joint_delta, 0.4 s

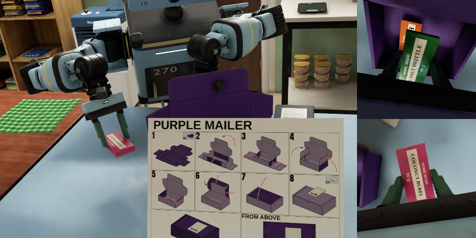R joints 126 50 -74 97 82 -84 24, 627 -263 127, 37 15 -91, 38 -92 0, 55. L joints 144 8 -100 70 109 -90 57, 586 17 126, 0 0 -100, -5 -100 0, 54. Torso joints 251. Base. Camera 1641 -196 695, -88 10 -47, 17 98 -10

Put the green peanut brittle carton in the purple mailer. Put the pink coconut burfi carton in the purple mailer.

R524513475633447437806490 L444398476383478540517491 B500500500
